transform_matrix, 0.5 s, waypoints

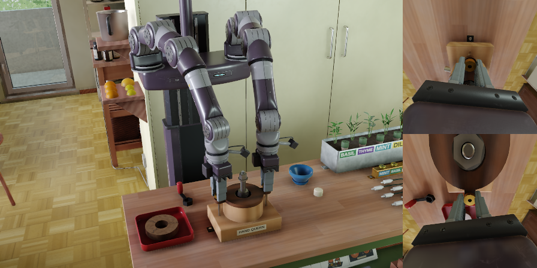R 557 -65 130, 0 0 -100, 98 18 0, 25. L 555 97 130, -1 0 -100, 99 -15 -1, 26. Base. Camera 1555 -349 807, -89 21 -41, 25 97 -5
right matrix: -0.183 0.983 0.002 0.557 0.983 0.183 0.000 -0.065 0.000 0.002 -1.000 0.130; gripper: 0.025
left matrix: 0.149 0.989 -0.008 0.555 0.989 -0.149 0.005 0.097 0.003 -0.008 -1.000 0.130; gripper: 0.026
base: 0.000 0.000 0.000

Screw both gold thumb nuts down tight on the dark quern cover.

right matrix: -0.174 0.985 0.001 0.557 0.985 0.174 0.009 -0.065 0.008 0.002 -1.000 0.134; gripper: 0.037
left matrix: 0.160 0.987 -0.008 0.555 0.987 -0.160 0.005 0.097 0.003 -0.009 -1.000 0.133; gripper: 0.038
